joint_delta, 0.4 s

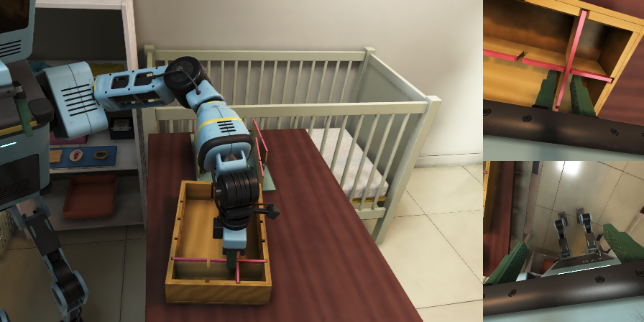R joints 152 5 -67 84 121 -115 93, 365 21 405, 0 0 -100, 0 -100 0, 110. L joints -32 139 42 76 -61 68 71, 602 372 77, 0 -1 -100, 77 -64 0, 22. Torso joints 353. Base. Camera 1026 -36 772, -58 57 -58, 66 75 7

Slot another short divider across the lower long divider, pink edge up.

R499500499501500501500500 L576448459553499519588500 B500500500
